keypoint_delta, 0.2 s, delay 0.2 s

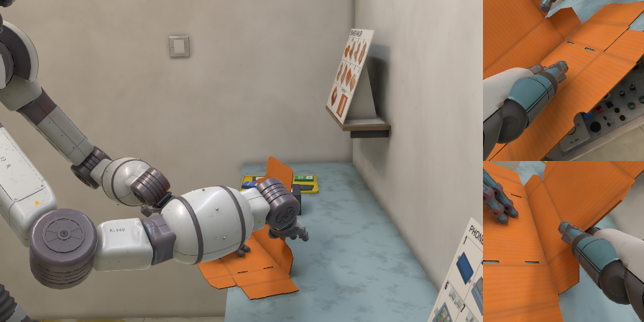R 92 591 1271, 5 100 7, 35 -8 93, 35, tips 73 128 92, 35 177 118, 6 189 126. L -139 646 1437, 3 100 -1, -100 3 0, 36, tips 73 -128 92, 38 -177 119, 3 -192 122. Base. Camera 1388, -1 24 97, 100 3 0

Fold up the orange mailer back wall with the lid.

R425511505499499494500499503t501499500i507502495m500500500 L505511498495496502462504499t501500500i500500500m512521520 B500500500
